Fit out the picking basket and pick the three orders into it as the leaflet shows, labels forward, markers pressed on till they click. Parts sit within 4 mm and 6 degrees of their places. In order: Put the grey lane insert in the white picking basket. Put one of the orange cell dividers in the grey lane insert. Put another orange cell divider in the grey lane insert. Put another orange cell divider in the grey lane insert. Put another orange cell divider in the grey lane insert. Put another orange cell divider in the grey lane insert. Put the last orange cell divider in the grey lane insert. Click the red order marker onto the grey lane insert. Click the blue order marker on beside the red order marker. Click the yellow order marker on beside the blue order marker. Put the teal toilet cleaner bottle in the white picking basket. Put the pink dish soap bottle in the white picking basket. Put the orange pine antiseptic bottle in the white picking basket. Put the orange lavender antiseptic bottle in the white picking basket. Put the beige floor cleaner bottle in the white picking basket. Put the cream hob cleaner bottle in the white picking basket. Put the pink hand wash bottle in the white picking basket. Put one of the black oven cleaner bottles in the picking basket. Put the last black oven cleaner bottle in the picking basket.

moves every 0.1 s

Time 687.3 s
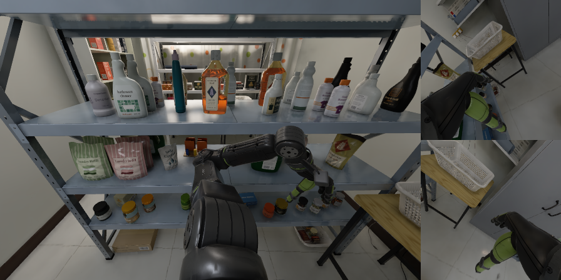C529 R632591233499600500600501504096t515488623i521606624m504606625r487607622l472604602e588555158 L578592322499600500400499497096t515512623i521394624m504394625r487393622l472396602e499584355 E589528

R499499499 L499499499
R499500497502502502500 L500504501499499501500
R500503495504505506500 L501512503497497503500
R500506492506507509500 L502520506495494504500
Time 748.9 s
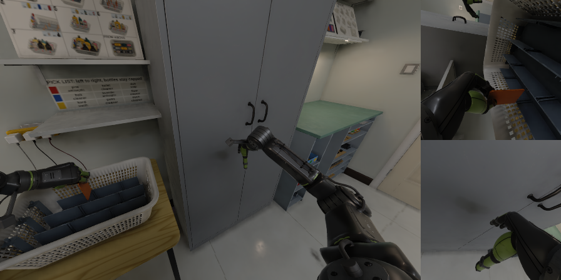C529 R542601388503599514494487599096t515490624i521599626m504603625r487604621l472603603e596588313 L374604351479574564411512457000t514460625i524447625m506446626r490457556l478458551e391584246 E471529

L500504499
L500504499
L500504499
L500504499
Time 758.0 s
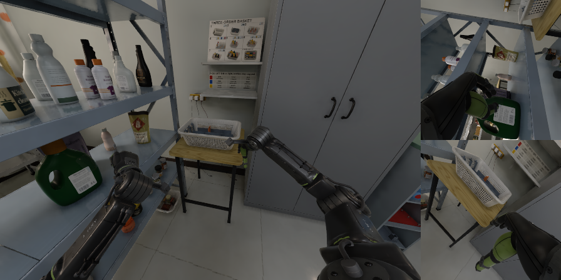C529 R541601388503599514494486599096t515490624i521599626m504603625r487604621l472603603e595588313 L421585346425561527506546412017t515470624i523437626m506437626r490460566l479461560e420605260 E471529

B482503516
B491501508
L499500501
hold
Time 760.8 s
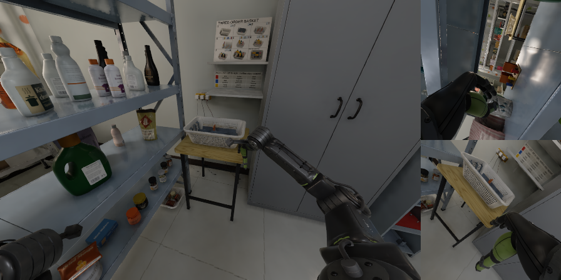C529 R541601388503599514494487599096t515490624i521599626m504603625r487604621l472603603e595588313 L377588268435564459576549457012t515467624i524440626m506440625r490460566l478461560e421627232 E471529

L459502494500495500500e496501495
L460502501500497500500
L459502506
L460503509
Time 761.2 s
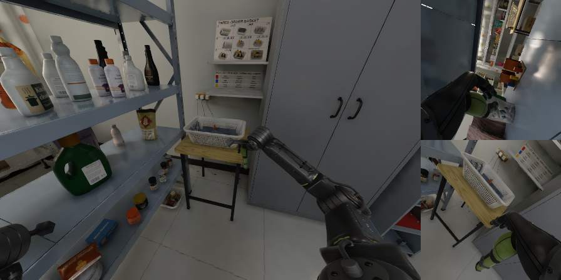C529 R541601388503599514494487599096t515490624i521599626m504603625r487604621l472603603e595588313 L360589269437564455578548460012t515467624i524440626m506440625r490460566l478461560e417625231 E471529

L460502510
L460502511
L460502511
L460502511
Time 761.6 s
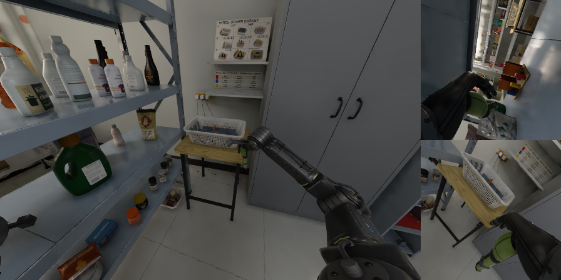C529 R542601388503599514494487599096t515490624i521599626m504603625r487604621l472603603e595588313 L342591273437564455578548460012t515467624i524440626m506440625r490460566l478461560e411621232 E471529

L461502511
L460502510
L460502510
L460502511
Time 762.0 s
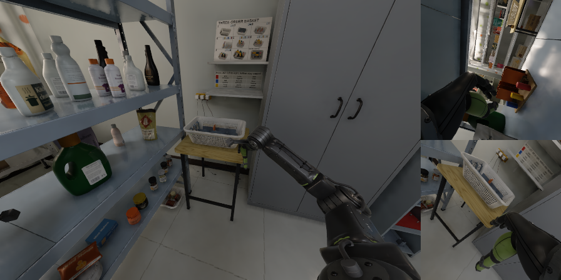C529 R542601388503599514494487599096t515490624i521599626m504603625r487604621l472603603e596588313 L325592278437564455578548460012t515467624i524440626m506440625r490460566l478461560e406615235 E471529

L461501511
L461501511
L461502511
L462502510
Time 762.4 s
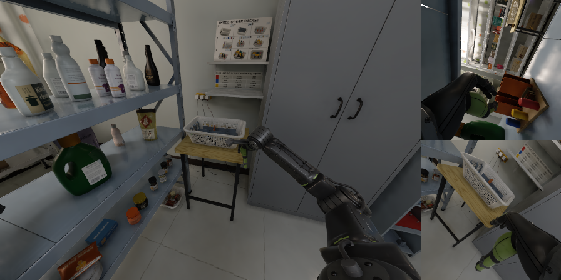C529 R542601388503599514494487599096t515490624i521599626m504603625r487604621l472603603e596588313 L308593283437564455578548460012t515467624i524440626m506440625r490460566l478461560e399606239 E471529

L467501510
L474500508
L485500504
L495499501
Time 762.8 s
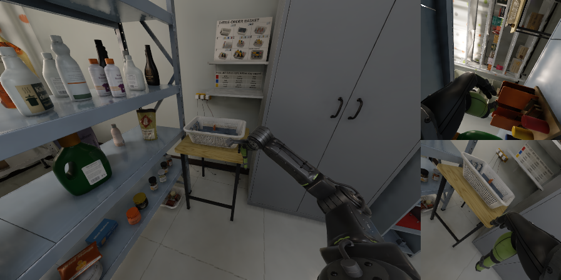C529 R542601388503599514494487599096t515490624i521599626m504603625r487604621l472603603e596588313 L298594286437564455578549460012t515467624i524440626m506440625r490460566l478461560e396598242 E471529

hold
hold
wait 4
L501499500
hold
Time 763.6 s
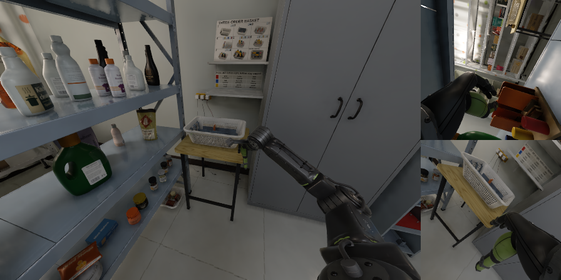C529 R542601388503599514494487599096t515490624i521599626m504603625r487604621l472603603e596588313 L298594286437563456577549460012t515467624i524440626m506440625r490460566l478461560e395598242 E471529

hold
hold
L496502499499500498500
L493504500498500495500
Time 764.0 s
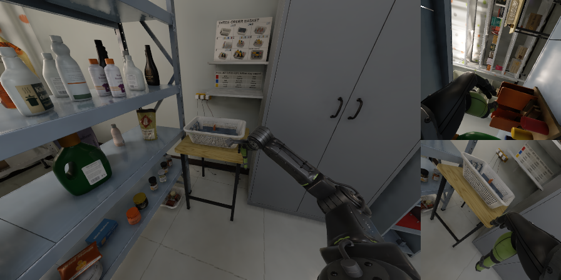C529 R542601388503599514494487599096t515490624i521599626m504603625r487604621l472603603e596588313 L297595286438564455578547459012t515467624i524440626m506440625r490460566l478461560e395597243 E471529

L492504500498500493500
L492505501498500493500
L493506501498500494500
L494507500499501495500
